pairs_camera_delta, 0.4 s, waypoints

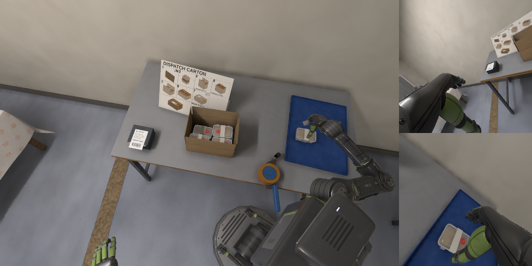R 598 -28 1179, 0 44 90, 26 -87 42, 90, tips 15 -5 124, 21 99 126, 4 99 125, -12 99 121, -28 100 105. L -282 425 745, -16 5 99, 36 93 1, 96, tips 15 13 123, 21 -105 124, 4 -106 125, -13 -107 122, -28 -104 102. Base. Camera 1977, 0 -43 -90

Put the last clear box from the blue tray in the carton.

R: position x=+12 y=+1 z=+4 rotation rx=+0.2 ry=+0.1 rz=+0.0 grip=-1 thumb thumb_x=+0 thumb_y=+0 thumb_z=+0 index index_x=+0 index_y=+0 index_z=+0 middle middle_x=+0 middle_y=+0 middle_z=+0 ring ring_x=+0 ring_y=+0 ring_z=+0 little little_x=+0 little_y=+0 little_z=+0 | L: position x=+0 y=+0 z=+0 rotation rx=-0.1 ry=+0.0 rz=+0.0 thumb thumb_x=+0 thumb_y=+0 thumb_z=+0 index index_x=+0 index_y=+0 index_z=+0 middle middle_x=+0 middle_y=+0 middle_z=+0 ring ring_x=+0 ring_y=+0 ring_z=+0 little little_x=+0 little_y=+0 little_z=+0 | base forward=+0 left=+0 turn_left=+0.0
